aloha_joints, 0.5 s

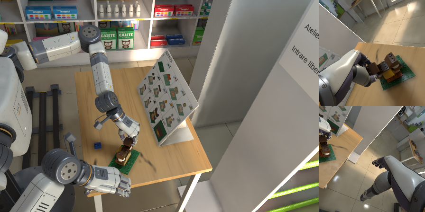R joints 119 93 -89 137 -95 84 -136, 389 -345 268, 0 0 -100, 100 0 0, 96, tips 15 -12 123, 21 106 124, 4 106 125, -13 107 122, -28 104 102. L joints 97 18 -108 107 54 -54 68, 513 -70 94, 4 0 -100, -80 60 -4, 9, tips 17 -29 124, 16 -61 125, 6 -45 62, -10 -43 56, -22 -42 51. Torso joints 560. Base. Camera 364 -708 1035, 26 64 -72, 96 -25 12
[1.698, 0.308, -1.880, 1.859, 0.947, -0.938, 1.192, 0.10, 0.017, -0.029, 0.124, 0.016, -0.061, 0.125, 0.006, -0.045, 0.062, -0.010, -0.043, 0.056, -0.022, -0.042, 0.051, 2.072, 1.626, -1.557, 2.382, -1.660, 1.474, -2.381, 1.00, 0.015, -0.012, 0.123, 0.021, 0.106, 0.124, 0.004, 0.106, 0.125, -0.013, 0.107, 0.122, -0.028, 0.104, 0.102, 0.560, 0.000, 0.000, 0.000]

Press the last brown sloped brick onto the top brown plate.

[1.703, 0.290, -1.885, 1.829, 1.012, -0.944, 1.149, 0.00, 0.017, -0.047, 0.119, 0.018, -0.043, 0.118, 0.006, -0.045, 0.063, -0.010, -0.043, 0.056, -0.022, -0.042, 0.052, 2.071, 1.623, -1.558, 2.381, -1.661, 1.474, -2.379, 1.00, 0.015, -0.012, 0.123, 0.021, 0.106, 0.124, 0.004, 0.106, 0.125, -0.013, 0.107, 0.122, -0.028, 0.104, 0.102, 0.559, 0.000, 0.000, 0.000]
